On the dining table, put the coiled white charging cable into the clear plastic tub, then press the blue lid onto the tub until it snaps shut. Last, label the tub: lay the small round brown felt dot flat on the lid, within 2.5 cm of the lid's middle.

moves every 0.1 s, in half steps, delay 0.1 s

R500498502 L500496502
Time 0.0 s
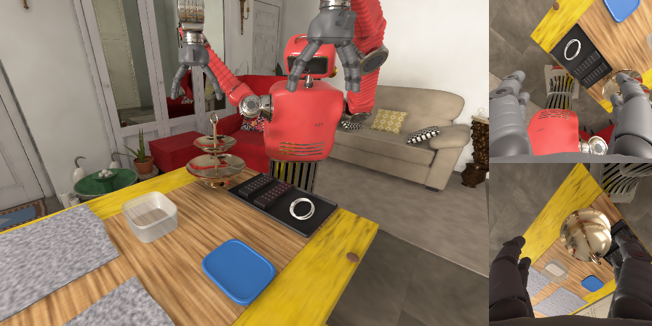C525 R461527441500600500600500503126t518426647i518574647m482574647r482426647e447486519 L546513388500600500400500497126t518574647i518426647m482426647r482574647e594494442

R499490504e505490503 L499490504e499494504
R501476506498500500500e512470509 L500472508498500500500e495478511
R501458506e518450512 L500444516496500499500e491460521
R501448506e519436508 L498424524494500501500e488448526
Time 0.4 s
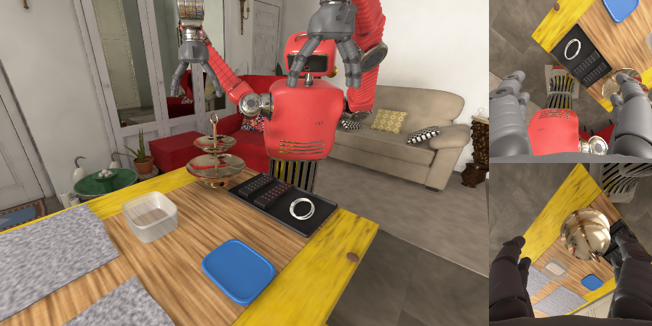C525 R461524441500600500600500503126t518426647i518574647m482574647r482426647e449483521 L546509389500600499400500497126t518574647i518426647m482426647r482574647e593492443

R500498502e498492501 L500496502500500500500e513486499
R500522500e493530496 Le505526487
Re499528498 L501524488
R500490502
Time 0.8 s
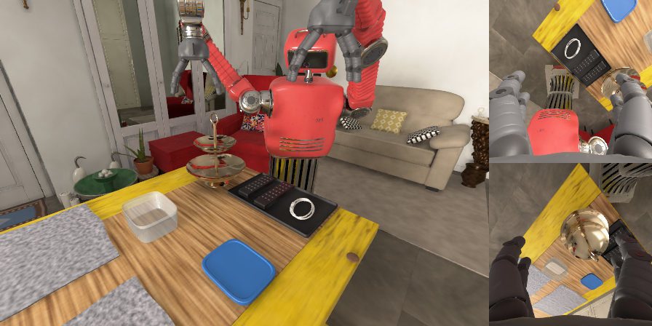C525 R461523440500600500600500503126t518426647i518574647m482574647r482426647e449480521 L546508389500600499400500497126t518574647i518426647m482426647r482574647e593489444

hold
hold
L509504496
L527502506
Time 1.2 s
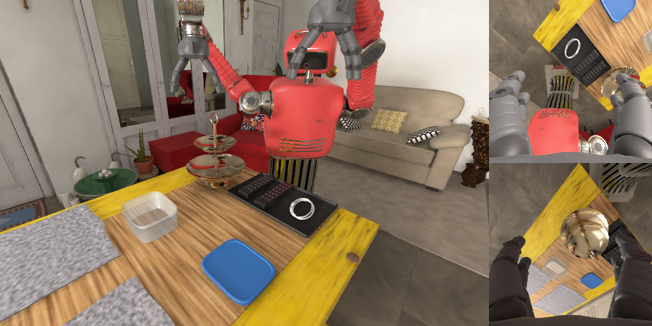C525 R461522441500600499600500503126t518426647i518574647m482574647r482426647e450480521 L546508390500600499400500497126t518574647i518426647m482426647r482574647e592490445

L547500517
L559506520
L572512519
L583512522
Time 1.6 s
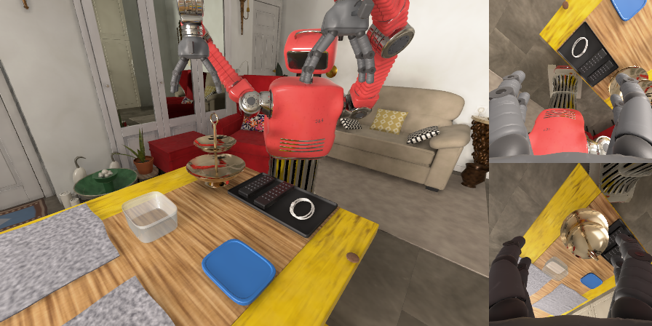C525 R461522441500600499600500503126t518426647i518574647m482574647r482426647e450480521 L557509393500600499400500497126t518574647i518426647m482426647r482574647e610481444

L589512525e609476517
L590512527e604482522
L591512525502500500500e599492523
L591512523e593498524
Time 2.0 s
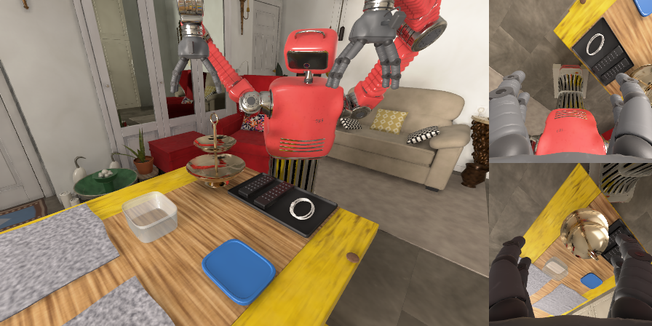C525 R461522441500600499600500503126t518426647i518574647m482574647r482426647e450480521 L576513398500600499400500497126t518574647i518426647m482426647r482574647e634476448

L591512523
L585512524
L575510522
L556506517
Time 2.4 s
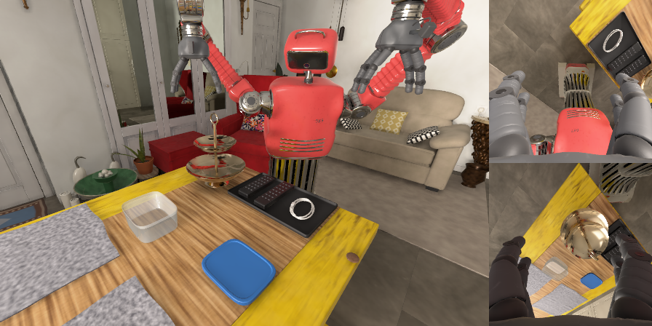C525 R461522441500600499600500503126t518426647i518574647m482574647r482426647e450480521 L595516402500600499400500497126t518574647i518426647m482426647r482574647e654477453

L537502511
L515500506
hold
hold
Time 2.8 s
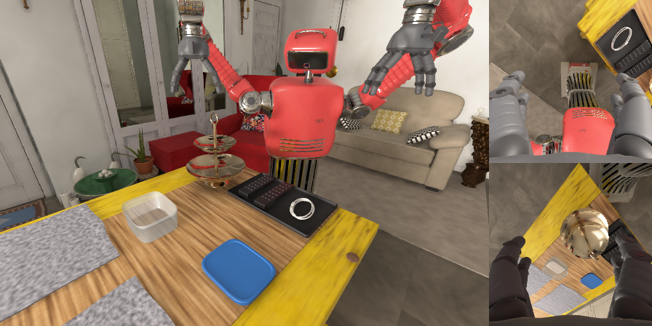C525 R461522441500600499600500503126t518426647i518574647m482574647r482426647e450480521 L601517404500600499400500497126t518574647i518426647m482426647r482574647e662478455

hold
hold
hold
L501496502
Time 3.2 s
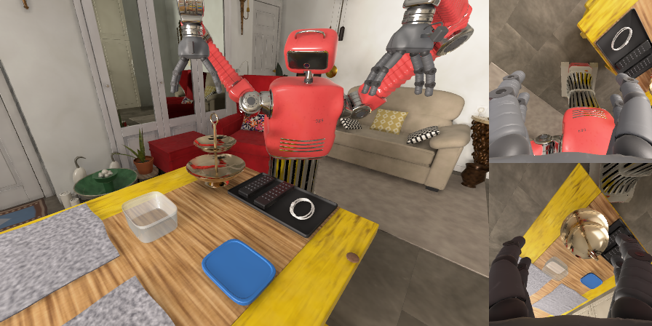C525 R461522441500600499600500503126t518426647i518574647m482574647r482426647e450480521 L601517404500600499400500497126t518574647i518426647m482426647r482574647e662478455

L501494502
hold
hold
hold
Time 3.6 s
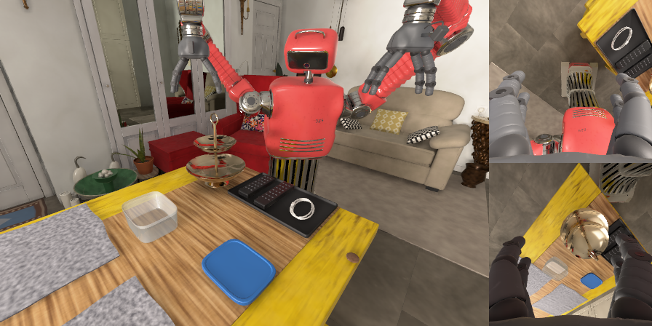C525 R461522441500600499600500503126t518426647i518574647m482574647r482426647e450480521 L602516404500600499400500497126t518574647i518426647m482426647r482574647e662478455

R499490504e505488503 L499488504e507514481
R501472504e514466510 L499472506e515532452
R501458504498500500500e518448510 L501458504e515538438
R501454502e517442508 L501456502e504532441
